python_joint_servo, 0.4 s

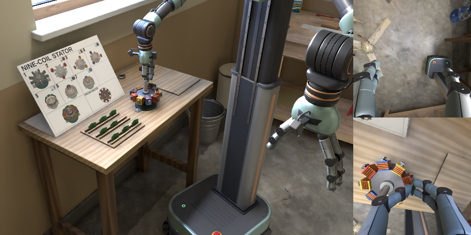R joints -40 32 110 26 -73 155, 178 -372 108, -9 -2 -100, -80 -59 9, 2, tips 0 -10 145, 12 10 146, -12 10 146. L joints 18 54 85 53 -105 86, 463 547 376, 0 0 -100, 0 -100 0, 126, tips 0 75 145, 12 -74 147, -12 -74 147. Torso joints 945. Base. Camera 1031 795 835, -56 -63 -54, -76 65 4
right.servo_j([-0.693, 0.562, 1.912, 0.454, -1.269, 2.706])
right.gripper.move(0.002)
right.move_thumb(0.000, -0.010, 0.145)
right.move_index(0.012, 0.010, 0.146)
right.move_middle(-0.012, 0.010, 0.146)
left.servo_j([0.318, 0.949, 1.477, 0.927, -1.835, 1.492])
left.gripper.move(0.126)
left.move_thumb(0.000, 0.075, 0.145)
left.move_index(0.012, -0.074, 0.147)
left.move_middle(-0.012, -0.074, 0.147)
torso.move(0.945)
base.move(0.000, 0.000, 0.000)

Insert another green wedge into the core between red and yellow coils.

right.servo_j([-0.378, 0.403, 1.788, 0.319, -1.445, 2.054])
right.gripper.move(0.007)
right.move_thumb(0.000, -0.013, 0.146)
right.move_index(0.012, 0.012, 0.147)
right.move_middle(-0.012, 0.012, 0.146)
left.servo_j([0.317, 0.950, 1.477, 0.929, -1.834, 1.492])
